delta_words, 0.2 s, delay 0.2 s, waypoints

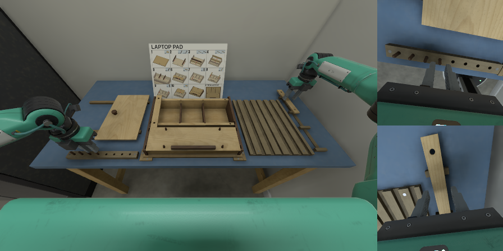R 593 480 585, 0 100 0, 100 0 3, 46. L -388 454 237, 0 100 0, 100 0 0, 21. Base. Head 0 52. Camera 506, 0 79 62, 100 0 0

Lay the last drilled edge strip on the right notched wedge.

R down 11 tipleft 1 L right 0 tipaway 0 B500500500
